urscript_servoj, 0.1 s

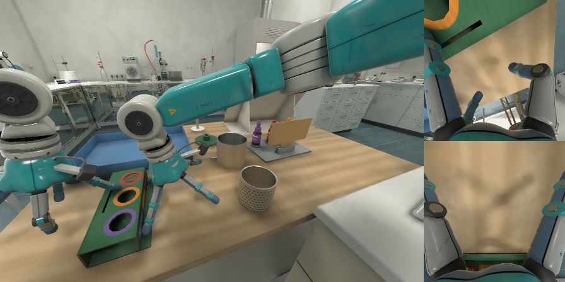R joints 73 19 -86 79 -106 85 127, 429 -71 9, -2 -21 -98, -64 76 -15, 126, tips 0 -105 99, 104 0 100, 0 105 100, -104 0 101. L joints 71 37 -81 91 -103 87 -97, 445 162 50, -5 17 -99, -97 -23 1, 66, tips 0 40 120, 101 0 103, 0 -40 120, -95 0 110. Torso joints 519. Base. Head -24 27. Camera 160 -37 293, 81 -36 -45, -41 -91 0
servoj([1.2719, 0.3307, -1.4967, 1.3810, -1.8436, 1.4884, 2.2159]) # right
rq_move(0) # right
set_thumb([0.000, -0.105, 0.099]) # right
set_index([0.104, 0.000, 0.100]) # right
set_middle([0.000, 0.105, 0.100]) # right
set_ring([-0.104, 0.000, 0.101]) # right
servoj([1.2460, 0.6375, -1.4082, 1.5909, -1.7937, 1.5135, -1.6948]) # left
rq_move(121) # left
set_thumb([0.000, 0.040, 0.120]) # left
set_index([0.101, 0.000, 0.103]) # left
set_middle([0.000, -0.040, 0.120]) # left
set_ring([-0.095, 0.000, 0.110]) # left
set_torso([0.519])
set_base([0.000, 0.000, 0.0000])
set_head([-0.4194, 0.4706])

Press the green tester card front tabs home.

servoj([1.2719, 0.3301, -1.4951, 1.3786, -1.8415, 1.4881, 2.2155]) # right
set_index([0.106, 0.000, 0.098]) # right
set_middle([0.000, 0.109, 0.092]) # right
set_ring([-0.105, 0.000, 0.098]) # right
servoj([1.2494, 0.6242, -1.4177, 1.5752, -1.7940, 1.5263, -1.6941]) # left
set_thumb([0.000, 0.039, 0.119]) # left
set_index([0.100, 0.000, 0.103]) # left
set_ring([-0.097, 0.000, 0.107]) # left
